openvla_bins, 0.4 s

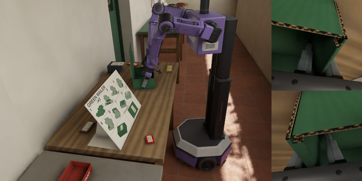R 67 -151 1834, -30 83 47, -2 49 -87, 36. L 61 -45 1620, -29 84 46, -1 48 -88, 22. Base. Camera 781, -8 -87 -48

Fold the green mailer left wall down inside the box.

128 128 128 128 128 128 99 128 128 127 128 129 128 48 128 128 128
